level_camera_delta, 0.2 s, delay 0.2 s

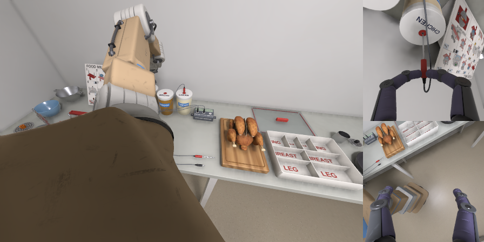R 365 233 -246, 19 85 50, 78 18 -60, 126, tips 0 -74 146, 0 74 147. L -221 393 825, -36 63 69, -88 0 -47, 7, tips 0 13 130, 0 -10 131. Base. Head 67 45. Camera 645, 0 70 71, 100 0 0

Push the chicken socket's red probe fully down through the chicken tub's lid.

R500500500 L500510500500500500493t500490494i500517489 B500500500 E499500
